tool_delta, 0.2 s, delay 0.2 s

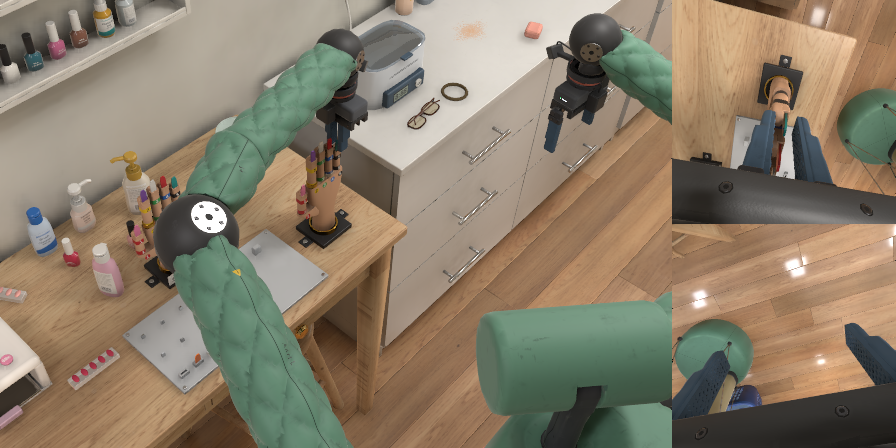R 457 1046 1207, 0 100 0, 73 0 68, 110. L 12 1089 1222, -1 100 1, 73 1 -69, 18. Base. Camera 1313, 1 74 68, 100 -1 0

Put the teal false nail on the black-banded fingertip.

R500500500 L499500481500500499500 B500500500
